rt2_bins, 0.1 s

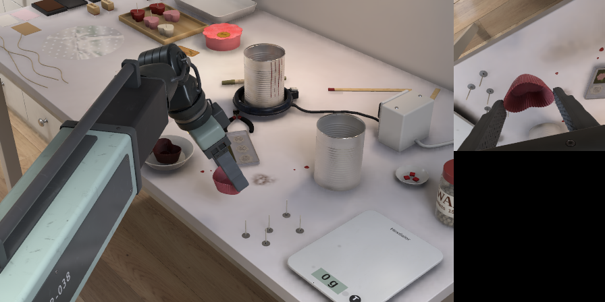R 229 696 840, 38 21 -90, -50 87 0, 69. Camera 345 -319 1561, -10 83 -55, 99 10 -2

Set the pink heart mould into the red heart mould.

0 128 128 127 128 128 128 118
